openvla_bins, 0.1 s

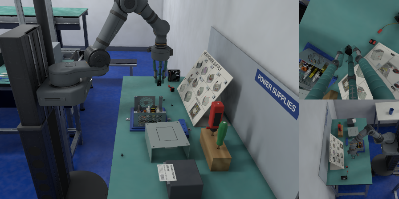R 57 -112 1392, -1 85 53, 8 -52 85, 28. Base. Camera 688, 3 -88 -48

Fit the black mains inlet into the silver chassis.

127 133 109 128 131 130 36 128 128 128
